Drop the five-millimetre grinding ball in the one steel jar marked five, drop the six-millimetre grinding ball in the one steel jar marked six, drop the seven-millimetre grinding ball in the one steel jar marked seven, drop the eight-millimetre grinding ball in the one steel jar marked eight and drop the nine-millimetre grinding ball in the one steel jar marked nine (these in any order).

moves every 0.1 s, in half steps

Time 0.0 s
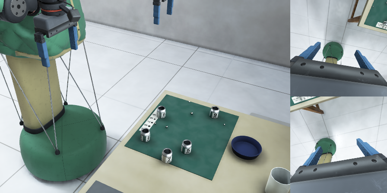C535 R441600444500600500454500411110e315536435 L519605536500600500454500411110e555595647

R499496503 L499498503
hold
R497498499
R495498496499502498500
R493500493
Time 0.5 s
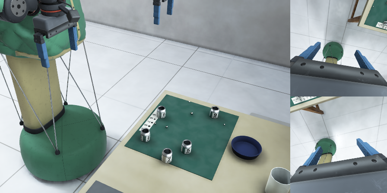C535 R441600444501600500454500411110e314537435 L519605536500600500454500411110e555595647

R491500489501502497500
R489502486501504497500
R488504481500506496500
R487506480498506497500
R488508477500506496500
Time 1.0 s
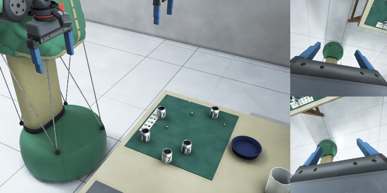C535 R438602438503600500450502413110e310544434 L519605536500600500454500411110e555595647

R487510475500506496500
R485514472500506496500
R485516472500508496500
R487520471501508494500e489552486
R491522470500508493500e492560484
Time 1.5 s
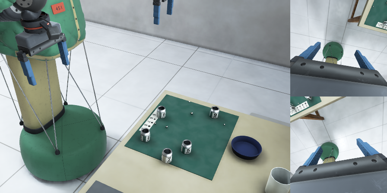C535 R435607431508600501445505417110e305555432 L519605536500600500454500411110e555595647

R494526471500506493500e494564483
R495528473501506494500e498564482
R499530475501506494500e505568481
R502532477500506496500e508574479
R507534481500504496500e516582476
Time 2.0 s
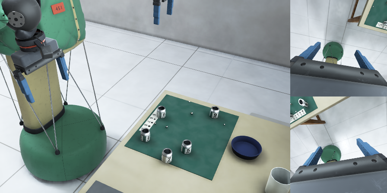C535 R436615423514599501441509420110e302570429 L519605536500600500454500411110e555595647

R514536484501504494500e522590475
R521538485500504493500e526596474
R526536489e533598473
R532536494500500496500e543596474
R539536499500500496500e549598472
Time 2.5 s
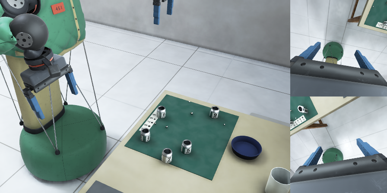C535 R443626420518598502440513421110e307588424 L519605536500600500454500411110e555595648

R544534503499498494500e554592474
R551528506e560584475
R553526510497498495500e569576479 L498498504
R561524514495496496500e573572478
R563522518e579562479
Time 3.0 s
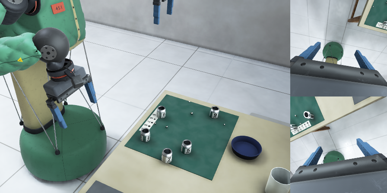C535 R457634421522598500442513419110e320605419 L519605536500600500454500411110e555595648

R564516519495496496500e578552482
R565510521493496497500e572544484
R561508523493494497500e579536487
R563504527493494497500e577532488
R562502528493494497500e578526489
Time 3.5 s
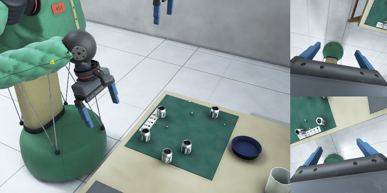C535 R474637427524597497446510416110e337615415 L519605536500600500454500411110e555595648

R562498528493494497500e576522490
R556496526492494498500e573516493
R553492529492494498500e567512494
R550490528492496498500e565508495
R547490527493496497500e562506497
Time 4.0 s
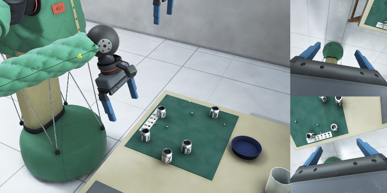C535 R488636433525596491450505413110e354617413 L519605536500600500454500411110e555595647

R542490523492496498500e557504498
R538490524492496498500e553500498
R533490519493496497500e547500499
R528490518496496498500e540504501
R521490515496498498500e536502501
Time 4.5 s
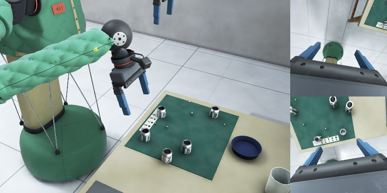C535 R497635438527595488453502412110e364616413 L519605536500600500454500411110e555595647

R516492514496498500500e532504502
R511492510e524504501
R507494507e517504501
R503496505499500498500
hold
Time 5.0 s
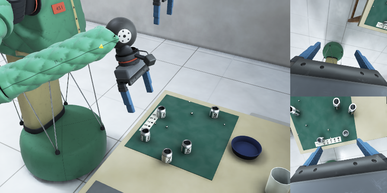C535 R499634439528595486454500411110e368616413 L519605536500600500454500411110e555595647

hold
hold
hold
R498494504
R498492504
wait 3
